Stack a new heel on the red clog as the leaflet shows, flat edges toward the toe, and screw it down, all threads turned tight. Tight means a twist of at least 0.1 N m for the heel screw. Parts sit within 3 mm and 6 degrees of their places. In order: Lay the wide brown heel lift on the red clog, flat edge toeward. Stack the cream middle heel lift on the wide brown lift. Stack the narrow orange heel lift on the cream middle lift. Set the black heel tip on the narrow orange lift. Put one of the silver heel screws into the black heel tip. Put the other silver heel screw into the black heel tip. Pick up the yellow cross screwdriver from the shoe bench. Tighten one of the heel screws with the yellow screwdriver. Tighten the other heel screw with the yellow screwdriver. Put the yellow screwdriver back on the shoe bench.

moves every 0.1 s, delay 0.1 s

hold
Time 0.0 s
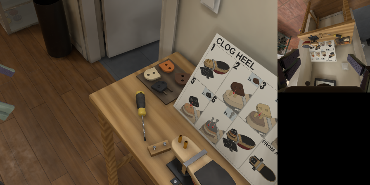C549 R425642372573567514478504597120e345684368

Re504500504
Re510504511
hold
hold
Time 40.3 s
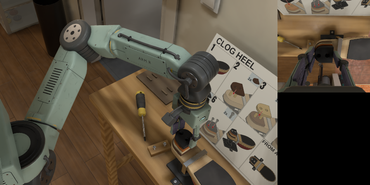C549 R533683371500600500559500419051e461643421

R500502500
hold
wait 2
R499500500500499500500
hold
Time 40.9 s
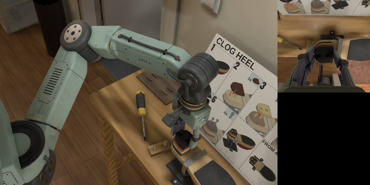C549 R533684371500600500559500419051e461643421

hold
R500500500500500500510
hold
hold
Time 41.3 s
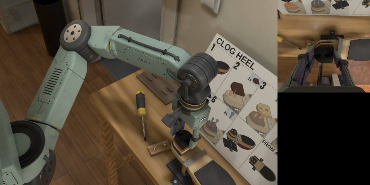C549 R533684371500600500559500420051e461643421

hold
hold
hold
R495489501501500500461
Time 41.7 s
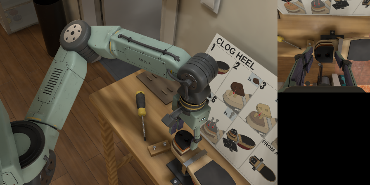C549 R533684371500600500559500420061e461643421

R488479502501500498500
R471478505502500495500
R455487509503500492500e450498513
R454510513504500490500e443511517
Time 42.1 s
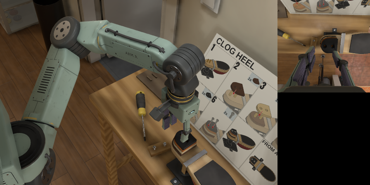C549 R524677372505600502559499419045e454641422

R463533515504500489500e447524517
R479547514504500491500
R490550512503499493500
R496542508503500495500
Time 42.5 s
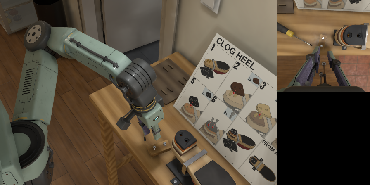C549 R511691378520597509559495419022e432649428

R498531506502500497500
R499515503
R499505501500500499500
hold
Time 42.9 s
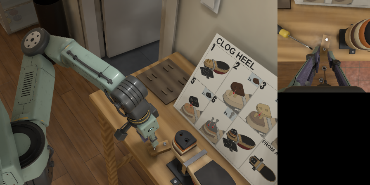C549 R510702380524596511559495419022e427658431

hold
hold
hold
R503505500498500506500
R506510501496500511500e519497499
